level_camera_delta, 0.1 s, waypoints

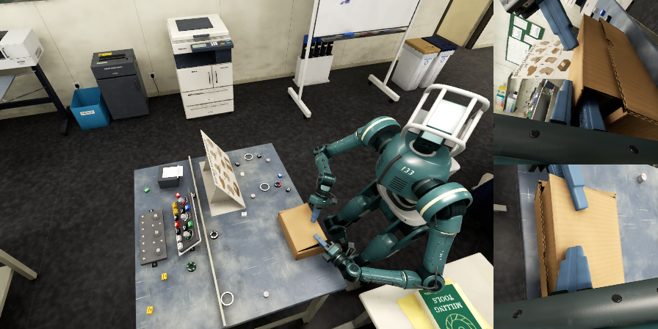R 332 1125 681, -26 78 -57, -78 -51 -35, 0. L 337 1150 600, -56 10 82, 26 96 6, 11. Base. Camera 2009, 1 73 68, 100 -1 0

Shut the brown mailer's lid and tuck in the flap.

R500502501501500500501 L536484445500500498506 B500500500
